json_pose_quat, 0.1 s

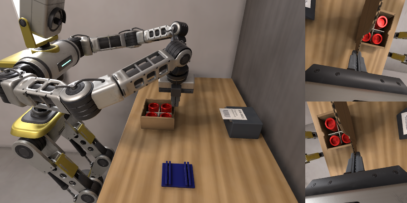R 566 -123 157, -1 30 -95, 100 0 -1, 2. L 567 99 156, -1 -29 -96, -100 0 1, 2. Base. Camera 564 -751 533, -11 85 -51, 99 12 -2
{"right": {"position": [0.566, -0.123, 0.157], "rotation": [0.110, -0.699, -0.699, -0.103], "gripper": 0.002}, "left": {"position": [0.567, 0.099, 0.156], "rotation": [0.108, 0.699, -0.700, 0.099], "gripper": 0.002}, "base": [0.000, 0.000, 0.000]}

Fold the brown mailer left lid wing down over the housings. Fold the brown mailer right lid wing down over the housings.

{"right": {"position": [0.565, -0.123, 0.157], "rotation": [0.108, -0.711, -0.687, -0.105], "gripper": 0.000}, "left": {"position": [0.565, 0.099, 0.156], "rotation": [0.107, 0.711, -0.688, 0.101], "gripper": 0.000}}
